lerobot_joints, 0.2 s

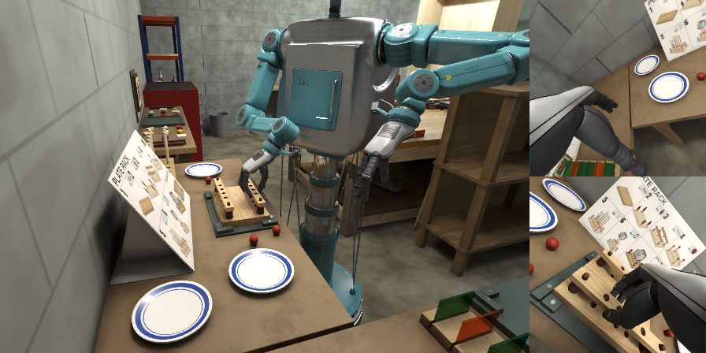R joints 27 8 -70 99 -13 -105 91, 370 -34 80, 0 -3 -100, 89 -46 2, 19, tips 15 30 124, 24 64 125, 6 63 125. L joints 56 88 -72 128 47 -51 55, 401 369 243, 0 0 -100, -100 0 0, 96, tips 15 12 123, 21 -106 124, 4 -106 125. Torso joints 425. Base. Camera 1000 613 516, -67 -63 -39, -69 72 1
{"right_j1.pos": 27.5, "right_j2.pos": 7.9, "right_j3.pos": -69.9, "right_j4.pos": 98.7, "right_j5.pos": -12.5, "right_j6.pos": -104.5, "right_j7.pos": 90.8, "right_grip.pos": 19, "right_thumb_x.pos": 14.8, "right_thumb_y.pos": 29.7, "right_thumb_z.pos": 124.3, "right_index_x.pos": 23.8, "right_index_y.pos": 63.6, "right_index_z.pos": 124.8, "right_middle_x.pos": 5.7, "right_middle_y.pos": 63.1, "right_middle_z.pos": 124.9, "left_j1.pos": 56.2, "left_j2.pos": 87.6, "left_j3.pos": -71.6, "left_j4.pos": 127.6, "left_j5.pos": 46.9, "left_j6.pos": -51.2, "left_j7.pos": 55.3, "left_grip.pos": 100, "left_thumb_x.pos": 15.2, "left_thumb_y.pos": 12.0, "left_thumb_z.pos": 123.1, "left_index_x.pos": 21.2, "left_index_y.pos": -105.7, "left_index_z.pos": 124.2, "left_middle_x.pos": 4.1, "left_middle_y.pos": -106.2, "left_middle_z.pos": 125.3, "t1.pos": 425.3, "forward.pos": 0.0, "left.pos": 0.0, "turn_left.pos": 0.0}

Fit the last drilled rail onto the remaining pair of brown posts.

{"right_j1.pos": 27.4, "right_j2.pos": 7.9, "right_j3.pos": -69.9, "right_j4.pos": 98.6, "right_j5.pos": -12.5, "right_j6.pos": -104.4, "right_j7.pos": 90.9, "right_grip.pos": 22, "right_thumb_x.pos": 14.8, "right_thumb_y.pos": 28.5, "right_thumb_z.pos": 124.3, "right_index_x.pos": 23.7, "right_index_y.pos": 64.7, "right_index_z.pos": 124.8, "right_middle_x.pos": 5.8, "right_middle_y.pos": 64.2, "right_middle_z.pos": 124.9, "left_j1.pos": 56.2, "left_j2.pos": 87.6, "left_j3.pos": -71.6, "left_j4.pos": 127.6, "left_j5.pos": 46.9, "left_j6.pos": -51.2, "left_j7.pos": 55.3, "left_grip.pos": 100, "left_thumb_x.pos": 15.2, "left_thumb_y.pos": 12.0, "left_thumb_z.pos": 123.1, "left_index_x.pos": 21.2, "left_index_y.pos": -105.7, "left_index_z.pos": 124.2, "left_middle_x.pos": 4.1, "left_middle_y.pos": -106.2, "left_middle_z.pos": 125.3, "t1.pos": 425.2, "forward.pos": 0.0, "left.pos": 0.0, "turn_left.pos": 0.0}
